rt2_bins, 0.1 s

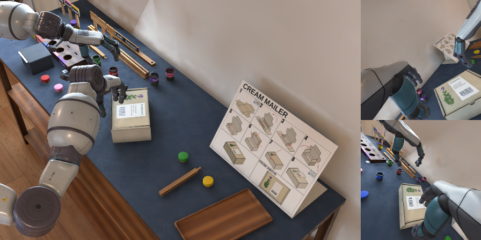R 757 59 198, -1 0 -100, 76 65 0, 69, tips 21 13 153, 30 102 155, 5 103 155. L 796 288 226, 36 -9 -93, -90 22 -37, 70, tips 21 -12 153, 30 -103 155, 6 -103 155. Base. Camera 592 -1150 1324, 24 66 -71, 94 -34 0

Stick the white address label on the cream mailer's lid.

0 128 128 128 128 128 128 106 128 128 128 128 128 128 128 128 128 127 128 130 128 128 128 103 128 128 128 128 128 128 128 128 128 128 128 128
